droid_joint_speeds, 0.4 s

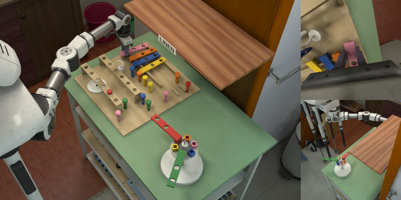R joints -48 88 88 38 93 88 21, 861 343 53, 2 0 -100, 19 98 1, 28. Torso joints 631. Camera 84 -879 1411, 39 50 -77, 80 -60 1

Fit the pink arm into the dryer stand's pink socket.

[-0.67, 0.07, -0.23, 1.36, 0.08, -0.19, -0.64, 1.00, 0.001]
